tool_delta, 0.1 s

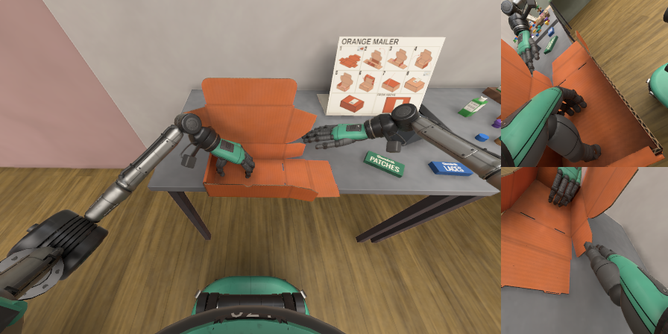R 284 448 410, -13 99 6, -91 -14 39, 30, tips 55 104 74, 26 143 97, 4 153 102, -18 145 98, -40 122 86. L -53 458 326, 0 100 1, -100 0 2, 68, tips 15 -5 124, 21 -89 125, 4 -87 124, -13 -88 122, -27 -91 109. Base. Head 0 43. Camera 1255, 0 79 61, 100 0 0

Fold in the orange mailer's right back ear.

R510508519500499500501t500500501i500500500m500500500r500499501 L501502511500501500485t500496501i500503500m500500501r500500500l500500500 B500500500
